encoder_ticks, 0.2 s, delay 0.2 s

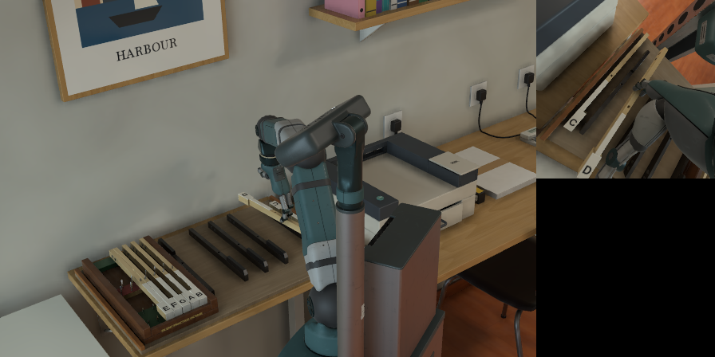R joints 47 31 78 71 162, 463 -431 120, 53 -29 -80, -70 38 -60, 96, tips 15 -36 106, 23 130 107, 1 131 107. Torso joints 476. Base. Camera -565 1290 1233, 46 -76 -47, -87 -49 -5
2577,2396,2936,2858,3891,96,15,-36,106,23,130,107,1,131,107,476,0,0,2048

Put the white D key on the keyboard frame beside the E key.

2498,2328,2971,2890,3750,96,15,-37,106,14,128,108,11,130,108,476,0,0,2048
